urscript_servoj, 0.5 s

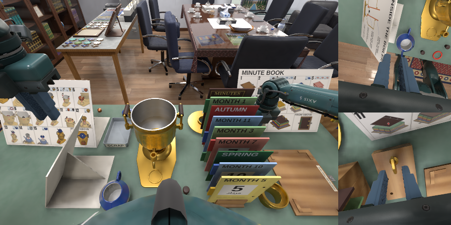R joints 78 48 -99 71 -92 71 -156, 533 -354 99, 0 0 -100, -1 -100 0, 26. L joints 102 65 -75 125 -71 108 -117, 339 258 380, 1 0 -100, 0 -100 0, 16. Torso joints 479. Base. Head 0 45. Camera 111 0 609, 71 0 -70, 0 -100 0
servoj([1.3678, 0.8452, -1.7287, 1.2391, -1.6028, 1.2371, -2.7242]) # right
rq_move(194) # right
servoj([1.7719, 1.1387, -1.3009, 2.1759, -1.2357, 1.8817, -2.0384]) # left
rq_move(218) # left
set_torso([0.479])
set_base([0.000, 0.000, 0.0000])
set_head([0.0010, 0.7815])

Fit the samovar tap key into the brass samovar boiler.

servoj([1.2994, 0.8021, -1.7340, 1.1657, -1.6118, 1.1690, -2.7478]) # right
